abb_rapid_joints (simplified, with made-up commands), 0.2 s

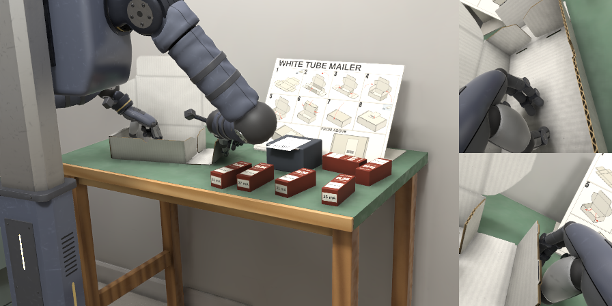R joints 14 38 -50 100 -19 -35 83, 537 -145 830, 39 28 -88, 92 -4 39, 17, tips 15 31 124, 24 63 125, 7 63 125, -10 40 66, -22 39 60. L joints 22 30 -37 90 58 -61 -39, 498 125 817, 1 0 -100, -43 90 -1, 25, tips 14 -26 123, 23 -70 125, 6 -62 123, -10 -40 63, -21 -39 57. Torso joints 781. Base. Camera -1080 -984 1355, 85 44 -28, 45 -89 -4
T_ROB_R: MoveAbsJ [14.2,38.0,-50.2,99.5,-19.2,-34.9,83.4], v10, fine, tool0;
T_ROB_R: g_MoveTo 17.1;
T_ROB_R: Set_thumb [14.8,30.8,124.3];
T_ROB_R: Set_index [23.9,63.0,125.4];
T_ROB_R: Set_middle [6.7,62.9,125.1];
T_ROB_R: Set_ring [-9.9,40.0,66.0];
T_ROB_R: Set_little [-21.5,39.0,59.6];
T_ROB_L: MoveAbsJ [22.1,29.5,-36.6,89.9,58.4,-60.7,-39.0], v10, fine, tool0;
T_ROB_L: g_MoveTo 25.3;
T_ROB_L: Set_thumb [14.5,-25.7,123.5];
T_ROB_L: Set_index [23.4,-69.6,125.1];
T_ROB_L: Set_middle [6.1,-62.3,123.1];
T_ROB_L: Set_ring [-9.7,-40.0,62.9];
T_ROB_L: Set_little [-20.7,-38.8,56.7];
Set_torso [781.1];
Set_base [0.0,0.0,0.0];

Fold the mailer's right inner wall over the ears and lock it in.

T_ROB_R: MoveAbsJ [15.1,37.9,-50.6,98.9,-18.2,-34.9,82.9], v20, fine, tool0;
T_ROB_R: g_MoveTo 17.5;
T_ROB_R: Set_thumb [14.7,30.6,124.4];
T_ROB_R: Set_index [24.0,63.2,125.5];
T_ROB_R: Set_middle [6.7,63.1,125.2];
T_ROB_R: Set_ring [-10.0,39.6,65.7];
T_ROB_R: Set_little [-21.4,39.0,59.7];
T_ROB_L: MoveAbsJ [21.4,29.0,-37.2,87.0,58.5,-59.2,-41.3], v80, fine, tool0;
T_ROB_L: g_MoveTo 10.3;
T_ROB_L: Set_thumb [15.5,-33.6,122.0];
T_ROB_L: Set_index [23.4,-64.1,124.1];
T_ROB_L: Set_middle [6.1,-64.4,123.6];
T_ROB_L: Set_ring [-9.8,-39.9,60.7];
T_ROB_L: Set_little [-20.4,-39.3,54.5];
Set_torso [779.6];
